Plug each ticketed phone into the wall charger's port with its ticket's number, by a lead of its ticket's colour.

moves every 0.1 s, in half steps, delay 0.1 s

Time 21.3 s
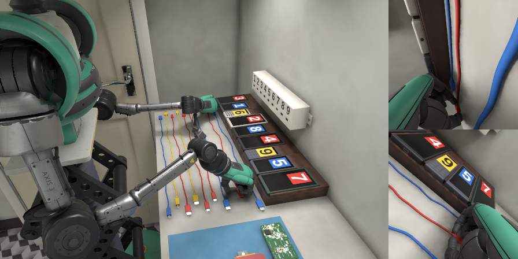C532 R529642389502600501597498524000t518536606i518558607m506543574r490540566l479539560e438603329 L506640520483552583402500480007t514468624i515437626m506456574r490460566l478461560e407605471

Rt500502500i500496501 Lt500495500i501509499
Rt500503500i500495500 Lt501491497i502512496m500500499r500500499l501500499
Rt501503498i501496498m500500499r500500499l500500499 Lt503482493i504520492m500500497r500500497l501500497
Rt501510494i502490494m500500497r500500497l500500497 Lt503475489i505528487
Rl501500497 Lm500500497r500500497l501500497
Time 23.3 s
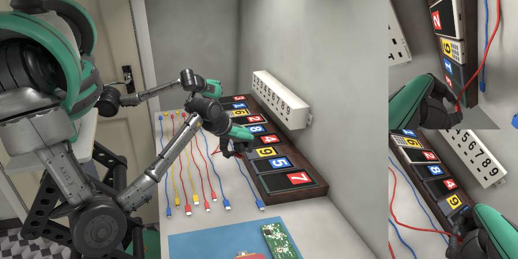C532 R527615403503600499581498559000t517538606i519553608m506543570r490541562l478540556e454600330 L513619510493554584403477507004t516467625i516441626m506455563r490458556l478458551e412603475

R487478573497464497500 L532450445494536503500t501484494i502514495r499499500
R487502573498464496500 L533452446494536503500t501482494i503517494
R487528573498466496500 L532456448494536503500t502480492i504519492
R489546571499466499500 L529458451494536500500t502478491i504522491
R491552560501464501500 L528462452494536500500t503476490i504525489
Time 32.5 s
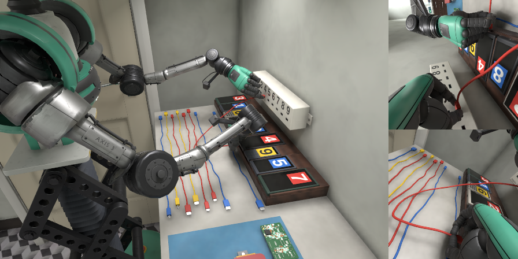C532 R528633435487599509498490599000t518539606i520553609m506545563r490543556l478542551e477588350 L556602470583556506491502600001t518464623i516440626m507455563r489457556l478458551e436588488

L510504504
L510504504
hold
hold
hold
R517502499
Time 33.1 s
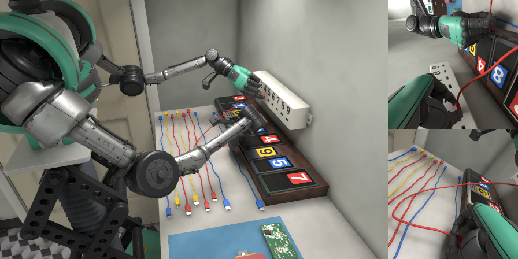C532 R528633435487599509498490599000t518539606i520553609m506545563r490543556l478542551e477588350 L556602470583555507491502600001t518464624i516440626m507455563r489457556l478458551e435588488

R523502499
R528500499
R532500497
R534500496
R532500497
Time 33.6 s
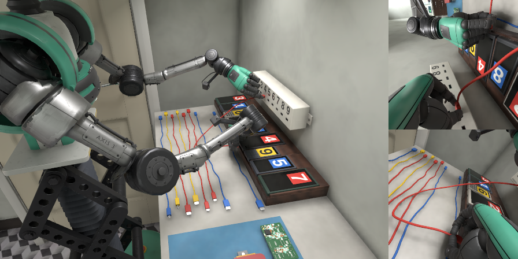C532 R528633435486599509497490599000t519539606i520553609m506545563r490543556l478542551e478588351 L556602470583555507491502600001t518464624i516440626m507455563r489457556l478458551e436588488

R531500502
R531500507
R531500507
R530500503
R518502495
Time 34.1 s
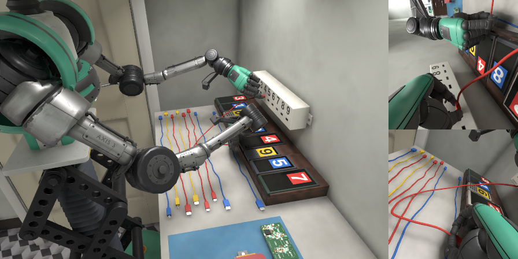C532 R528633436486599509497490599000t520539606i520553609m506545563r490543556l478542551e478587352 L556602470583555507491502600001t518464624i516440626m507455563r489457556l478458551e436588488

R510502490
R508502491
hold
R508500500
hold
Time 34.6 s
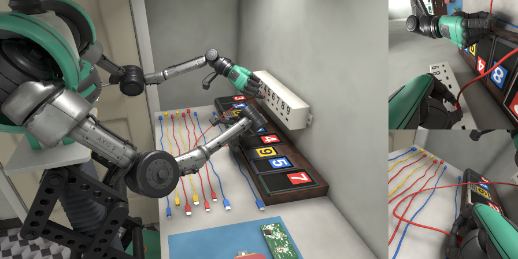C532 R528633435487599509497490599000t519539606i520553609m506545563r490543556l478542551e477588350 L556602470583555507491502600001t518464624i516440626m507455563r489457556l478458551e435588488

hold
R517500499
R525500499
R534500499
R540500498
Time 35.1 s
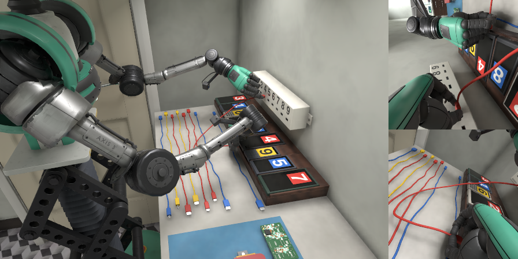C532 R528633435486599509497490599000t519539606i520553609m506545563r490543556l478542551e477588351 L556602470583555507491502600001t518464624i516440626m507455563r489457556l478458551e436588488

R540500498
hold
R538502503
R537502507
R537500507
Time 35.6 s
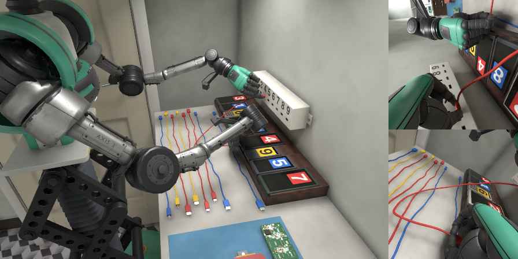C532 R528633436486599509496490599000t520539606i520553609m506545563r490543556l478542551e478587352 L556602470583555507491502600001t518464624i516440626m507455563r489457556l478458551e436588488

R535500500
R522500493
R509502487
R507502490
hold
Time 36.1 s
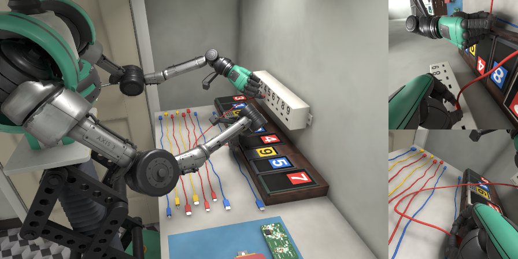C532 R528633435487599509497490599000t519539606i520553609m506545563r490543556l478542551e477588351 L556602470583555507491502600001t518464624i516440626m507455563r489457556l478458551e436588488

R508500500
hold
hold
R501500499
R491500498
R484500496
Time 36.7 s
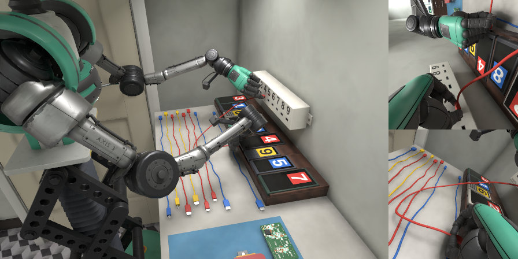C532 R528633435487599509498490600000t518539606i520553609m506545563r490543556l478542551e477589350 L556602470583555507491502600001t518464624i516440626m507455563r489457556l478458551e435588488

R484502496
R491502498
hold
hold
hold
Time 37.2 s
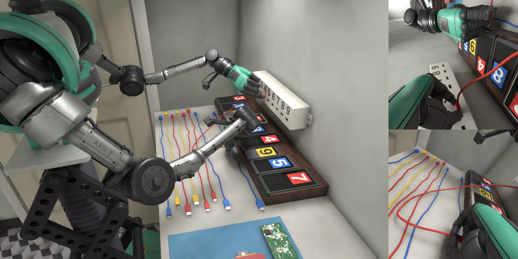C532 R524633434487599509498490600000t518539606i520553609m506545563r490543556l478542551e475590348 L556602470583555507491502600001t518464624i516440626m507455563r489457556l478458551e435588488

hold
R504502501
R507504501
hold
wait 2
R507498501499500504500
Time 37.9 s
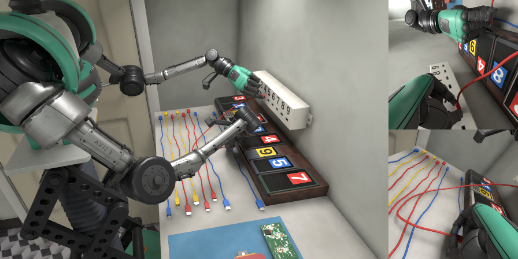C532 R525633434487599509498490600000t518539606i520553609m506545563r490543556l478542551e475590348 L556602470583555507491502600001t518464624i516440626m507455563r489457556l478458551e435588488

R510496501498502509500
R511494502499502510500
R511496502499500510500
R510500498
R506504497
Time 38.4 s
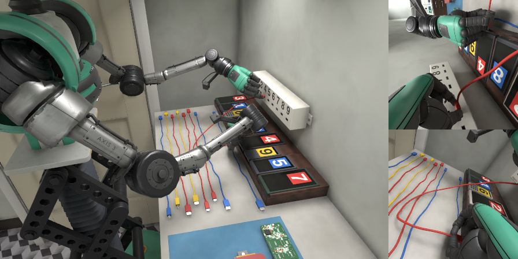C532 R526632434480598508499491600000t517539606i520553609m506545563r490543556l478542551e477588350 L556602470583555507491502600001t518464624i516440626m507455563r489457556l478458551e435588488

R503514500
R502520507
R502514510
R503502508
R506490503t502512493i502488492
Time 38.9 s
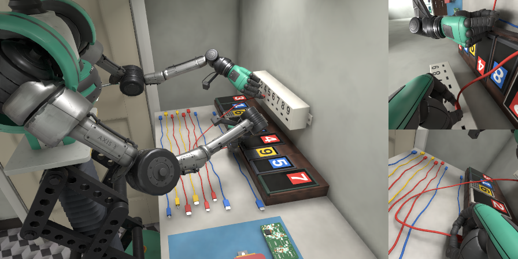C532 R526635435480598508499491600000t517539606i520553609m506545563r490543556l478542551e477588352 L556602470583555507491502600001t518464624i516440626m507455563r489457556l478458551e435588488

R507484495t501508496i501491495m500500499r499500499
R507490490t501507497i501493496
R507500493i501493495
R504514501
R502520510
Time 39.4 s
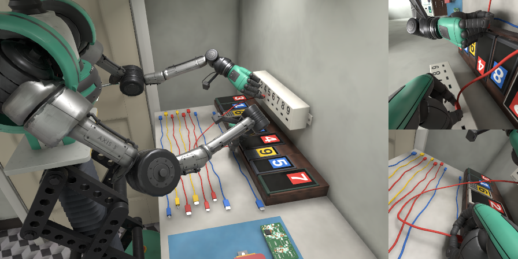C532 R527633434480598508499491600000t517539606i519553609m506545562r489543556l478542550e478588351 L556602470583555507491502600001t518464624i516440626m507455563r489457556l478458551e435588488

R502514510
R503502508
R504490501
R505484494
R507488490
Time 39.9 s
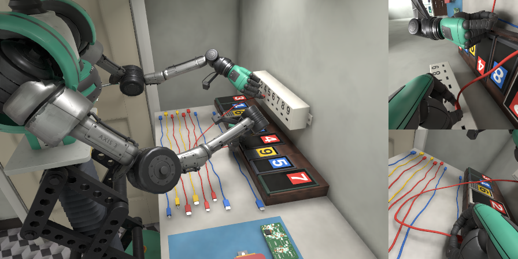C532 R527633435480598508499491600000t517539606i519553609m506545562r489543556l478542550e478588353 L556602470583555507491502600001t518464624i516440626m507455563r489457556l478458551e435588488

R505500494
R504512501
R505520507
R505514510t501508496i502491494
R505504510497502500500t501510495i502490494
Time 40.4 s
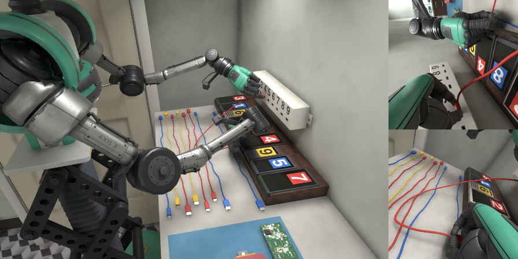C532 R527635435480598508499491600000t518539606i519553609m506545562r489543556l478542550e478588352 L556602470583555507491502600001t518464624i516440626m507455563r489457556l478458551e435588488

R506498505490502499500t501511494i502489493
R506498503481500496500t501513493i502488492
R506498503473498494500t501514492i502486491
R507496501467498494500t501515491i502486490
R510496501470500494500
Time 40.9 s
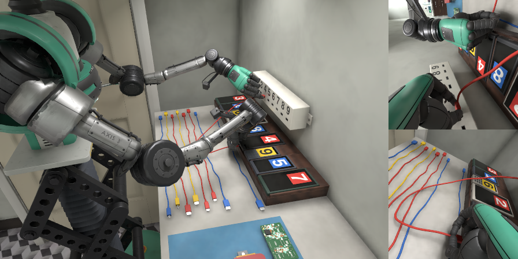C532 R527634435483598493499507600000t518539607i520552609m506545562r489543556l478542550e480586355 L556602470583555507491502600001t518464624i516440626m507455563r489457556l478458551e435588488

R510496501479500497500
R508498500496500499500
R510500498514502502500
R508500497527502506500
R508500497534500507500
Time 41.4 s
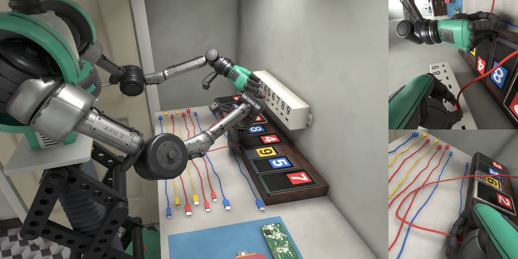C532 R527634435484598486499514599000t518539607i519553609m506545562r489543556l478542550e481583357 L556602470583555507491502600001t518464624i516440626m507455563r489457556l478458551e435588488

R508502497539500508500
R508502497539500508500
R508502497539502508500
R507502498537502507500
R507504498533502506500
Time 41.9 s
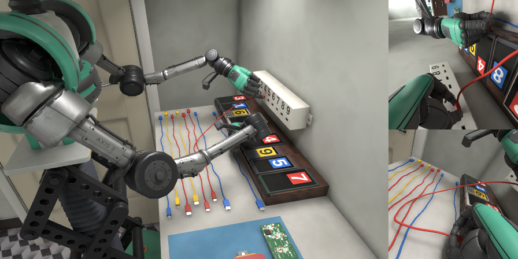C532 R528633435478596519499481598000t518539607i519553609m506545562r489543556l478542550e476589351 L556602470583555507491502600001t518464624i516440626m507455563r489457556l478458551e435588488

R508504500524500506500
R507502501506500503500
R507500501486500498500 Lt503466483
R509500502473500494500
R507500504467500494500
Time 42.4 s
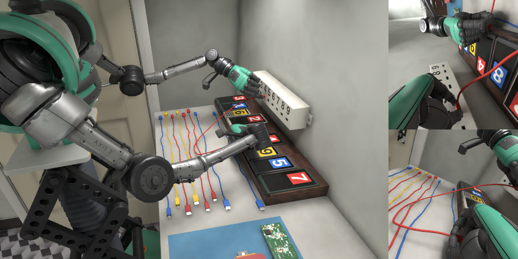C532 R528633435477593528500472596000t518539607i519553609m506545562r489543556l478542550e474591351 L556602470583555507491502600001t518464624i516440626m507455563r489457556l478458551e435588488

R507500504470500494500
R509500502477500495500
R516500504486500498500
R523500502
R530498503
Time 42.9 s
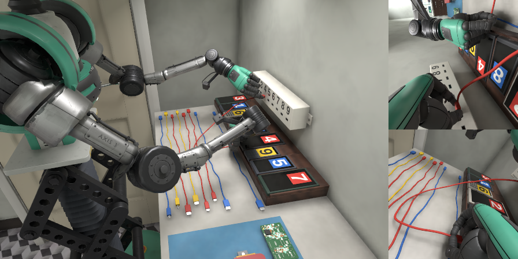C532 R528634435480598508499492600000t518539607i519553609m506545562r489543556l478542550e478587353 L556602470583555507491502600001t518464624i516440626m507455563r489457556l478458551e435588488

R533498503
R531498502
R524498500
R514500499
R504500498
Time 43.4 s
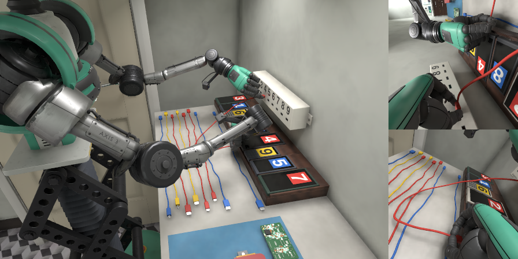C532 R529634435480598508498492600000t519539607i519552609m506545562r489543556l478542550e479586355 L556602470583555507491502600001t518464624i516440626m507455563r489457556l478458551e436588488

R503500497
hold
hold
hold
R504502501
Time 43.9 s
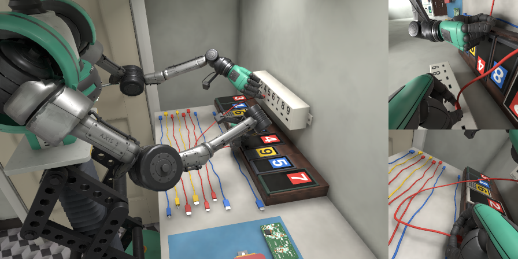C532 R529633435481598508499492600000t518539607i519553609m506545562r489543556l478542550e479587353 L556602470583555507491502600001t518464624i516440626m507455563r489457556l478458551e435588488

L504502501500500500500
hold
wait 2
L503500500
hold
hold
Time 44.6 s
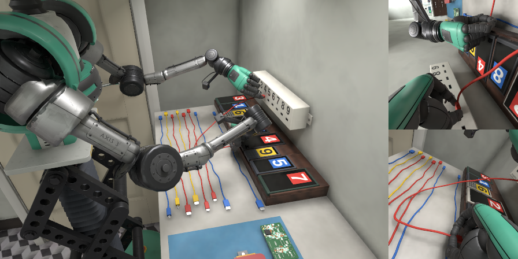C532 R529634435480598508499492600000t518539607i519552609m506545562r489543556l478542550e479587353 L556602469583555507491501600002t518464624i516440626m507455563r489457556l478458551e435589488

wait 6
Rt501514491i503487490m500500501r500500501l500500501 Lt502478491i504522491
Rt500507495i501494494m500499504r500500503 Lt500496499i500504499
Rt500498499i500504498m500500506r501497505l501498505 Lt500501500i500499500
Rt500493501i499509499m500499511r501498508l501498507 Lt500501500i500499500
Rt500492502i499510500l501498506 Lt500502500i500499500
Rt499492502i499509501r500500504 Lt500502500i500498500
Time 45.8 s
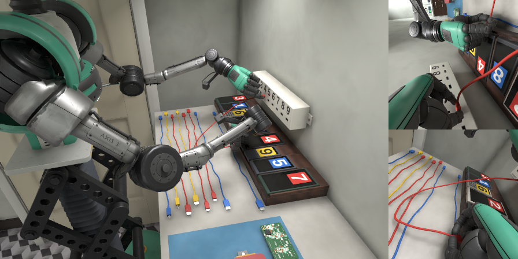C532 R529634435480598508499492600001t518535606i518558607m507544571r490540563l478539557e478587353 L556602470583555507491502600005t518466624i515438626m507455563r489457556l478458551e435589488

Rt499497499i499503500r500500502l500500502 L500500500t499505500i500496499m500500502r500501502l500501502
Rt500500499i500499500 Lt498505500m500500504r500501504
Lt498503500i500498499m500501504r501503505l501502506
Rt500501500 Lm500501507r500501506l501501503
Lt499500500i500501500m500500504r500500504l501502503
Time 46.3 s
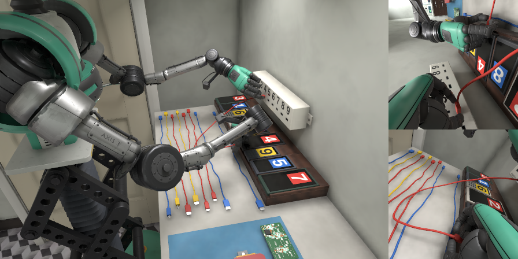C532 R529634435480598508499492600007t518531606i518563608m507543574r490541566l478539559e479587353 L556602470583555507491502600012t516472624i515434625m507456567r490460561l478460555e435588488

Lm499499504r500500504l501501503
R500492500 L499496499m499500502r500500502
R500476500 L496484499m500500502r500500502
R497456500 L486470498m500500502r500500501l500500501
R493438499 L472458495m500500502l500500501
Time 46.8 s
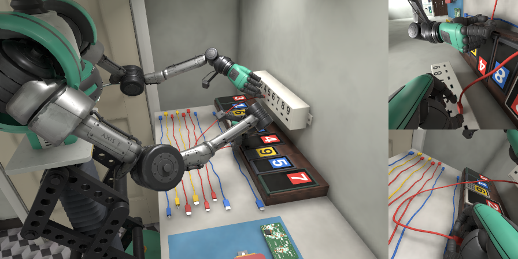C532 R529630435480598508499492600006t518531607i518562608m507543574r490541566l478539559e479586353 L556600469583555507491502600011t516472624i516434625m506456572r490459565l479461559e435588489

R489432498 L459456492
R489440498 L459462492
R491458498 L467474494
R496480499
hold
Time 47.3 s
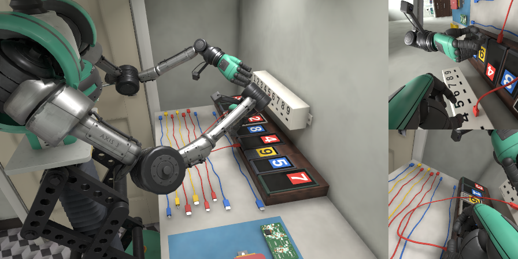C532 R527616435481598508499492600006t518531607i518562608m507543574r490541566l478539559e480585350 L546590468583555507491501600011t515472624i516435625m506456574r490460566l479461559e429589493

L501500499
hold
hold
hold
R499496499
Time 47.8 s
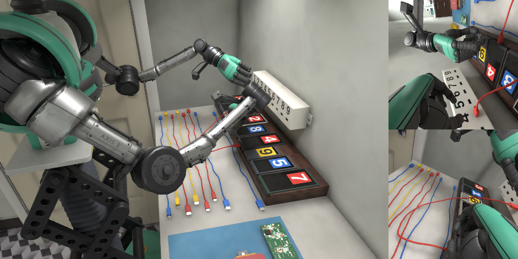C532 R527616435480598508499492600006t518531607i518562608m507543574r490541566l478539559e480585350 L547591468583555507491501600011t515472624i516435625m506456574r490460566l479461559e429589493

hold
R499498499
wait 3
Lt499502501i499497501
Lt499512502i498486502
Lt499526502i499472502
